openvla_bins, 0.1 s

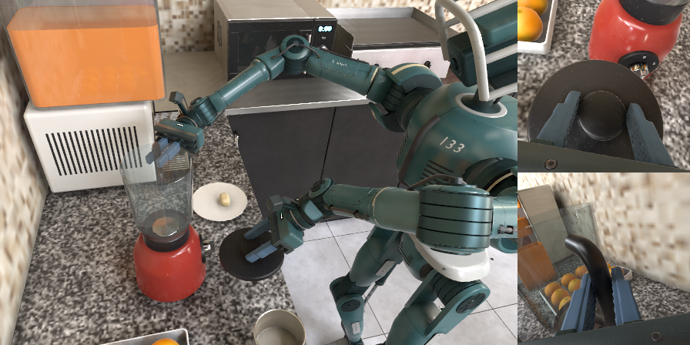R -231 -29 876, -41 62 -67, -91 -29 29, 18. L -16 163 869, -75 54 38, -7 -64 76, 51. Camera 832, 6 -77 -63

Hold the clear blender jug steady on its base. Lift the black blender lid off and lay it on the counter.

128 128 128 128 128 128 0 127 143 139 128 128 128 95
